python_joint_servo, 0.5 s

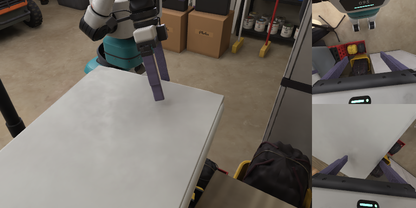R joints 150 -9 129 82 39 66 102, 510 -457 1041, 34 -12 -93, -41 87 -27, 128. L joints 157 -10 -129 50 -12 108 -133, 372 -33 1155, 0 0 -100, 0 100 0, 128. Torso joints 205. Camera 832 -960 1478, -43 63 -64, 84 55 -3
right.servo_j([2.619, -0.159, 2.244, 1.436, 0.688, 1.158, 1.781])
right.gripper.move(0.128)
left.servo_j([2.743, -0.179, -2.245, 0.867, -0.212, 1.879, -2.313])
left.gripper.move(0.128)
torso.move(0.205)

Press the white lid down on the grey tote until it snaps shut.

right.servo_j([2.588, -0.064, 2.109, 1.248, 0.745, 1.282, 1.889])
left.servo_j([2.743, -0.179, -2.245, 0.868, -0.212, 1.878, -2.313])
